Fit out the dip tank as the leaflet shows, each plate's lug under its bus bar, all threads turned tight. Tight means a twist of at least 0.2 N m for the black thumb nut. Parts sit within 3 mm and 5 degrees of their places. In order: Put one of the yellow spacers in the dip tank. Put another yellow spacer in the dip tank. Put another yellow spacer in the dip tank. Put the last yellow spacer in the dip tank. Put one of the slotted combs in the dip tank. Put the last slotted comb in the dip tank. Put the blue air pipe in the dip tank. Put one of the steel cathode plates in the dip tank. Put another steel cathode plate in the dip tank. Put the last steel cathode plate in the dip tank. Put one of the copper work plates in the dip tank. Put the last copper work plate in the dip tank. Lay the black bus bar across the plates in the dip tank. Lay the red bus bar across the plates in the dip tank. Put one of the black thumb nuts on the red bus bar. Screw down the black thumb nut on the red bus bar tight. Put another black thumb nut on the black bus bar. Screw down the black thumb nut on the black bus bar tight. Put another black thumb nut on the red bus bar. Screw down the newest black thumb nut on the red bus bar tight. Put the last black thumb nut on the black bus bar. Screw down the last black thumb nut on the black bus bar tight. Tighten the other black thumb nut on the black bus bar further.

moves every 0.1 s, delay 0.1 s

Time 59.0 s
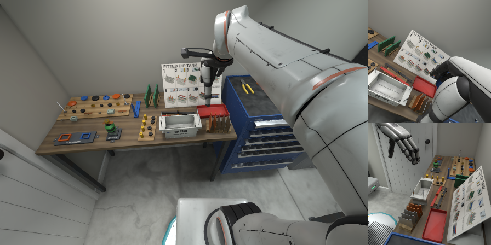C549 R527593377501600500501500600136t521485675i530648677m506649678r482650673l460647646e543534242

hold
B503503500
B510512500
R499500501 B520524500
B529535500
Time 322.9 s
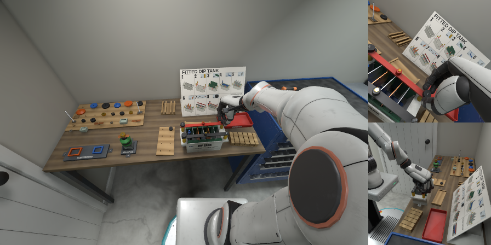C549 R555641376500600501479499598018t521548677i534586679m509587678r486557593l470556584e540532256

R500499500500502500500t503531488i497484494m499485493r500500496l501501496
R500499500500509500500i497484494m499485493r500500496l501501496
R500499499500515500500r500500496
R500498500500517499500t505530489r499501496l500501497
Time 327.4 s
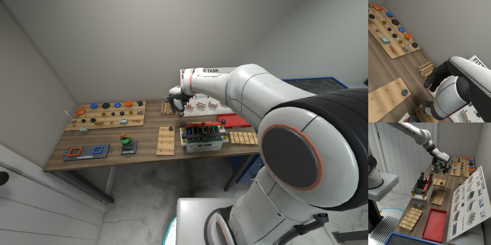C549 R493638389502600500454501589034t521538677i534594678m509594678r486557593l470555585e538533269

R478550500500490502500
R489548500
R497536499501499502500
R500522498
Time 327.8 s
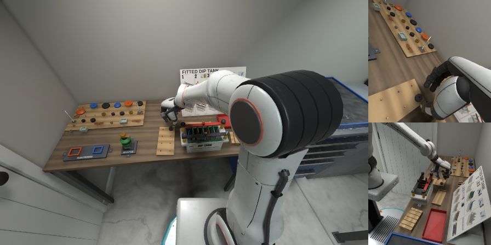C549 R484659389502600499443502582034t521538677i534594678m509594678r486557593l470555585e533536283

R502510499
hold
hold
hold
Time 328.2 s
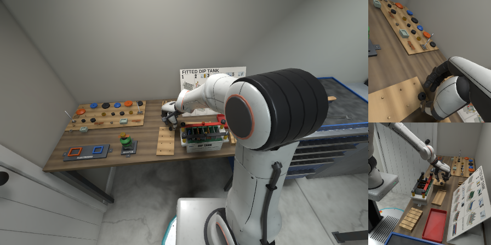C549 R484663389501600500442500582034t521538677i534594678m509594678r486557593l470555585e532537287

hold
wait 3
R501504500
R500510500
R500514500
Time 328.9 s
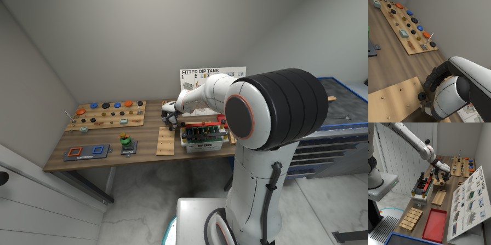C549 R484663389500600500443500582034t521538677i534594678m509594678r486557593l470555585e532537287

R500514500
R501511500
R501509499t500503500i500499500m500497500
R501505499t500505500i500496500m500495500
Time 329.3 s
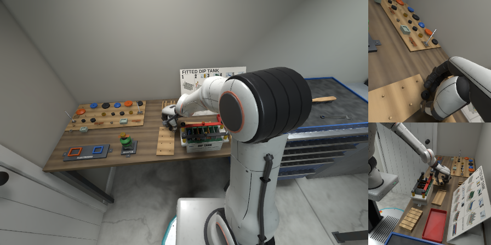C549 R483669390501600500443500582034t521538677i534594678m509594678r486557593l470555585e531539291

hold
Rt500505500i500496500m500495500
Rt500506500i500496501m500495500
Rm500495500
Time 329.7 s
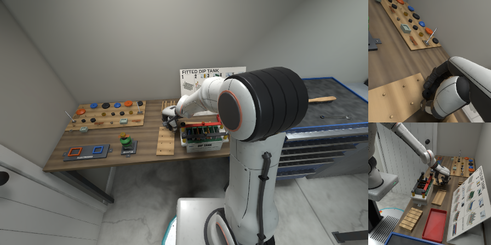C549 R484671390500600500443501582028t521540677i534590678m509589678r486557593l470555585e530539292

Rt500507499i500495500m500495500
Rt500507500m500495500
Rt500507500i499499500m500500499
Rt501506498i499497499m500498499
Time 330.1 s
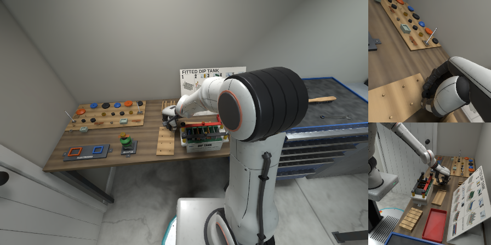C549 R483670390500600500443500582019t521545677i534586678m509584678r486557593l470555585e530539292

Rt501514495i498492498m500493497r500501497l500501497
Rt502522492i498487496m499488495r500500496l501500496
R500500499t503525492i498487496m499488495r500500496l501501496
R501492498t503525492i498487496m499488495r500500496l501501496
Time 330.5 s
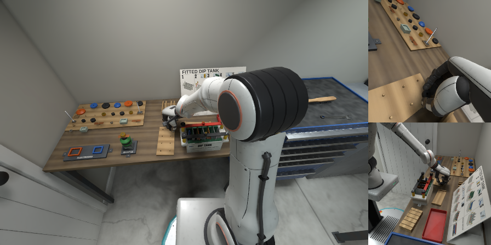C549 R483671390500600500443500582016t521547677i534585678m509583678r486557592l470556583e530539292

R501480498r500500496l501501496
R501463499500499500500i497486495r500501496
R504451499r500501496l500501497
R512443497500497500500r500501496l500501497
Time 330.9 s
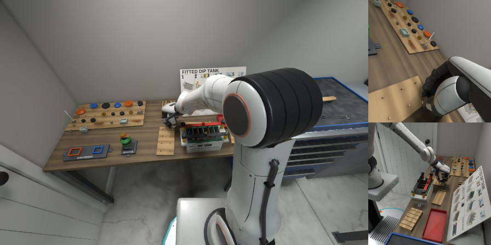C549 R483662389500600500442500582014t521548676i534585678m508581677r486557586l471557578e532537286

R521442493499495500500
R533448489499491500500m500490496r499501497l500501497
R545458485499488500500
R554471482499486500500
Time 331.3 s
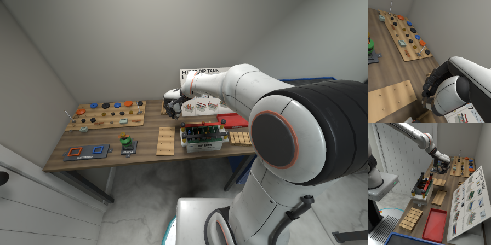C549 R492639387500600501436500577014t521548676i534585678m508581677r486558582l470558574e538533273

R559483481499484500500r500502498l500501499
R562491480498483500500
R562496480498483499500
R562498479498483499500
